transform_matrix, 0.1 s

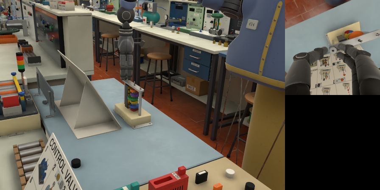R 665 -293 188, -1 0 -100, 40 92 0, 28, tips 0 -26 176, 15 25 178, -15 25 178. Base. Camera 1208 801 567, -47 -80 -37, -87 49 3
matrix: -0.917 0.398 -0.008 0.665 0.398 0.918 -0.001 -0.293 0.007 -0.004 -1.000 0.188; gripper: 0.028; thumb: 0.000 -0.026 0.176; index: 0.015 0.025 0.178; middle: -0.015 0.025 0.178
base: 0.000 0.000 0.000

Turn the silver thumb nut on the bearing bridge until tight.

matrix: -1.000 -0.001 -0.008 0.666 -0.001 1.000 -0.003 -0.293 0.008 -0.003 -1.000 0.188; gripper: 0.029; index: 0.015 0.026 0.178
